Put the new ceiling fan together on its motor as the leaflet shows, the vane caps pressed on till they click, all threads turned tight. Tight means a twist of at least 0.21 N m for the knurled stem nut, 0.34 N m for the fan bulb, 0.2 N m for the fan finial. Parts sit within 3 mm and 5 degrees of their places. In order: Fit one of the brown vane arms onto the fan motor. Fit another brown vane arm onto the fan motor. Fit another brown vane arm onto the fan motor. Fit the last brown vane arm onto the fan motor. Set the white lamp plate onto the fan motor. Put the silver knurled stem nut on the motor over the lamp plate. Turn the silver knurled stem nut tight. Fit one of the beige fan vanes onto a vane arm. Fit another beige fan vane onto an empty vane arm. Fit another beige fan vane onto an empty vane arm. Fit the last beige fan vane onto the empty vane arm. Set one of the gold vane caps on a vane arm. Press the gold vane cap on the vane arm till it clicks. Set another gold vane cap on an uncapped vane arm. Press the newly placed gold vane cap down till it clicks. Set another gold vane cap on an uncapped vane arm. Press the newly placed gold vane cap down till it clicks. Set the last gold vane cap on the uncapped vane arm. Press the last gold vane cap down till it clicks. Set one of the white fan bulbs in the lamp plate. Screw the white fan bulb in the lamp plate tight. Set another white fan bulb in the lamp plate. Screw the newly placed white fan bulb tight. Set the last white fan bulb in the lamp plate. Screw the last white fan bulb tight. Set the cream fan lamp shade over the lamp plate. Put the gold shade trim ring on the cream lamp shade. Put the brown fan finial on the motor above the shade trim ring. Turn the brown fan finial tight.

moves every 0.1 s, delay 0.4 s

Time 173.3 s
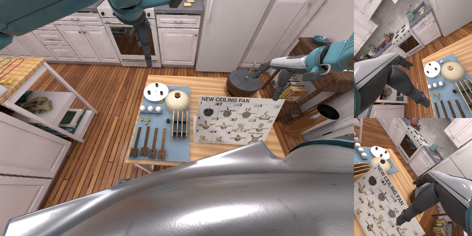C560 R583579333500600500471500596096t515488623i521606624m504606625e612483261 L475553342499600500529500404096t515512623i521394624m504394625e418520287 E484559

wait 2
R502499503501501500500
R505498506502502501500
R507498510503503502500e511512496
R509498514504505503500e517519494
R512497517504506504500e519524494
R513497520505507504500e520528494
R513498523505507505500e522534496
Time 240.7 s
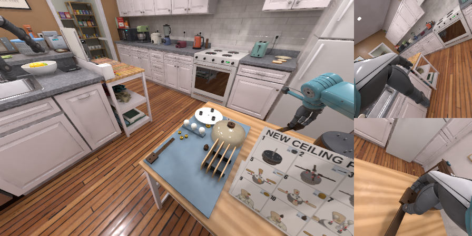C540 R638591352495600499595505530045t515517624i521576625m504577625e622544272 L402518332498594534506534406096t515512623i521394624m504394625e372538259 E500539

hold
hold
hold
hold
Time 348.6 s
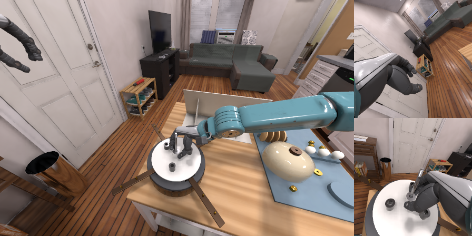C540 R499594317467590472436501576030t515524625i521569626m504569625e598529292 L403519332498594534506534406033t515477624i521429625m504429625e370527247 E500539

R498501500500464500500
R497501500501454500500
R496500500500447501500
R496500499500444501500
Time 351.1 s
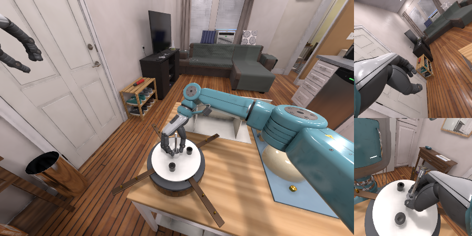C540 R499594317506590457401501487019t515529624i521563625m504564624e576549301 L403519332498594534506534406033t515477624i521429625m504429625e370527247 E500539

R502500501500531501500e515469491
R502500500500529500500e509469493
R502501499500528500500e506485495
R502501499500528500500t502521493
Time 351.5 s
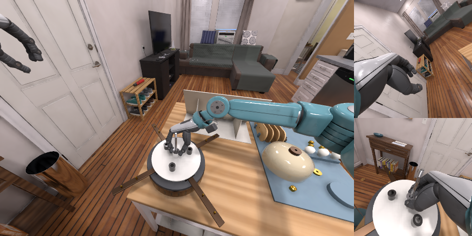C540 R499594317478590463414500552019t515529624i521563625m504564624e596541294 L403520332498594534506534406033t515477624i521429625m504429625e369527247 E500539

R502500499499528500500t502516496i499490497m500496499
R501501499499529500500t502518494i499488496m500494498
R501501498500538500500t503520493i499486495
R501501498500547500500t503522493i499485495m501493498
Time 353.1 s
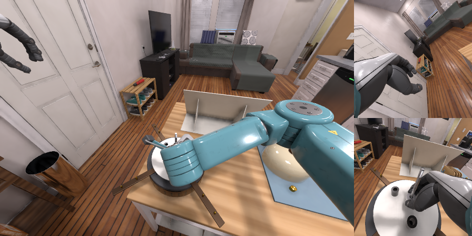C540 R499594317465590527562500578019t513530624i522562625m504565625e569546302 L403520332498594534506534406033t515477624i521429625m504429625e370527247 E500539

Rt505519494i498488496m500493497
Rt502509498i499495498m500497499
R502500500t499500500i500501500m500501500
R502500500500491500500t500499500
R502500501500478500500t500498500i500502500m500502500
R502500502500464500500t500498500i500502500m500502500e548489490
R502500503500454500500t499497500i500503500m500504500
R501500503500448500500t499498499m500502500e559488477
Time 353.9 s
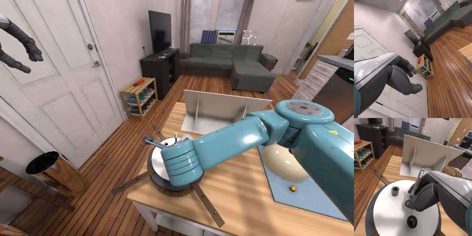C540 R499594317464590525558500581022t514528624i522564625m504566625e571546302 L403520332498594534506534406033t515477624i521429625m504429625e370527247 E500539

R501500503500446500500
R500499502500453501500t500499500i500502500e529482484
R499498503500464502500e512477492
R499498503500471501500t501500501
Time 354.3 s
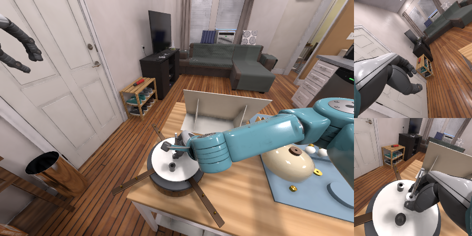C540 R499595317457590499501501600028t514525624i522567625m504569625e592541296 L403520332498594534506534406033t515477624i521429625m504429625e369527247 E500539

R499499502500473501500i499501500
R499499502501474501500m500501500
R499499503501475501500
R499500501500482500500
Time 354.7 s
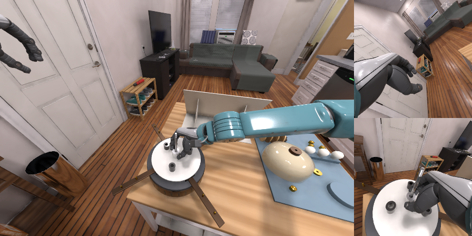C540 R499594317464590476446501584030t514524624i522568625m504569625e599533292 L403520332498594534506534406033t515477624i521429625m504429625e370527247 E500539

R499500499500491500500
hold
hold
Rt500502500i500499500m500499500
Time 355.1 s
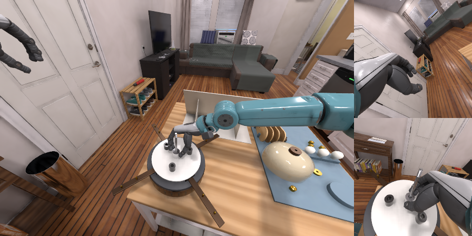C540 R499594317473590466422500562030t515524625i521569625m504570625e597535293 L403520332498594534506534406033t515477624i521429625m504429625e369527247 E500539

Rt500506500i500495500m500495500
R500500500500501500500
Rt500503500i500495500m500495500
R500500500t500500499i500495500m500495500
R500500500500502500500i500499500m500495500
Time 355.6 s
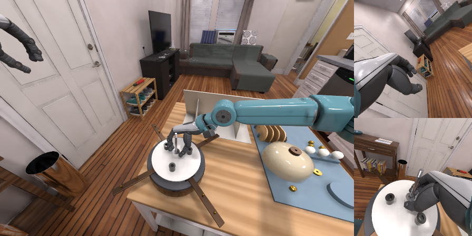C540 R499594317474590465420500560027t515526625i521568625m504569625e597535293 L403520332498594534506534406033t515477624i521429625m504429625e369527247 E500539

R501500500500511500500t501507499i500497499m500499500
R502501499500520500500t502516496i500492497m500498498e502481496
R502501497500524500500t503524493i499487495m500496497e505494496
R502500498499527500500t503524492i499485495m500493496
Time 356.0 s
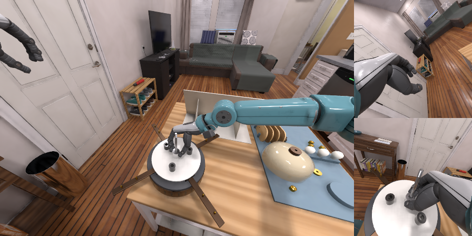C540 R499594317473590466421500561023t514526625i521564626m504564625e597535293 L403520332498594534506534406033t515477624i521429625m504429625e370527247 E500539

R501500499499529500500t505521493m500491496
R501500500500531500500
R501500499500531501500t508520494
R500500499500531501500m501493498
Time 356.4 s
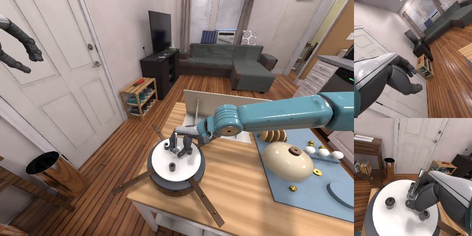C540 R499594317464590476445501584020t512531624i522564625m504566625e599532292 L403520332498594534506534406033t515477624i521429625m504429625e370527247 E500539

R499499500501524500500
R499499500501512500500
hold
Rt509521493
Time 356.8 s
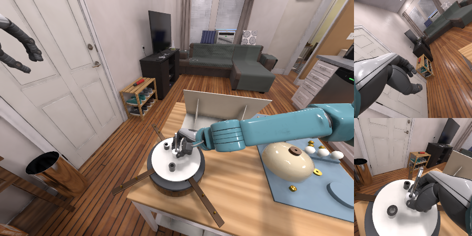C540 R500594317457590493486501599018t512531624i522564626m503563624e596538294 L403520332498594534506534406033t515477624i521429625m504429625e369527247 E500539

hold
Rt505511498i499492498m500497499
Rt499500500i500499500m500499500
Rt500499500i500501500m500501500
Rt500499500i500502500m500502500
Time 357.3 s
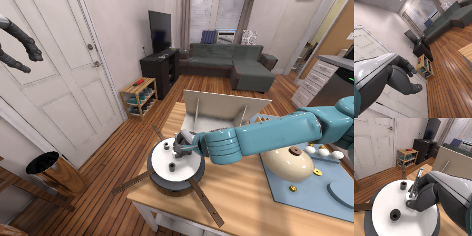C540 R500594317456590499497500600020t510529624i522564626m504564625e594540295 L403520332498594534506534406033t515477624i521429625m504429625e369527247 E500539

R499501501499492500500t501499500i500503500m500503500e505495497
R499501502499478500500t501498500i500503500m500503500
R500501502500470500500t501497500i500503500m500504500
R500500502500469500500t501497500m500502500e510484493
R499500501500469500500t501498500i500502500e499473497
R499499502500474501500t502499500m500501500
R499498502501485501500t503500500
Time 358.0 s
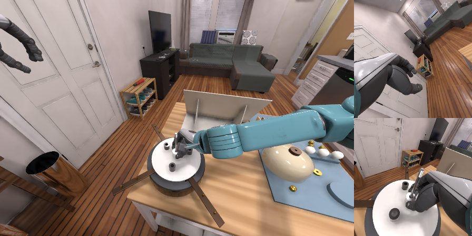C540 R499594317458590489477501597026t511526624i522568626m504567625e598537293 L403520332498594534506534406033t515477624i521429625m504429625e370527247 E500539

R500499501
Ri499500499
Rt501500500
Rt501503500i499494499m500497500
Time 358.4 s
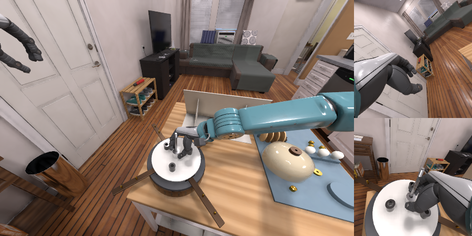C540 R499594317465590474441500581030t512524624i522570626m504569625e598528292 L403520332498594534506534406033t515477624i521429625m504429625e370527247 E500539

Rt501504500i500496500m500496500
Rm500496500
Rt500499500i500497500m500496500
R500500500500501500500i500496500m500496500
Rm500496500
